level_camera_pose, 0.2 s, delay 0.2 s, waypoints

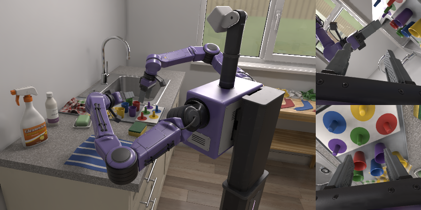R -53 532 1273, -21 97 9, -44 -1 -90, 60. L -135 458 1095, 45 21 87, -80 52 29, 66. Base. Camera 1555, 2 41 91, 100 -4 0
R487633568479597509456499410060 L466615524545521587420552529066 B500500500

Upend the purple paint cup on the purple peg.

R472635567473596511462500407060 L465614519553503585424547546066
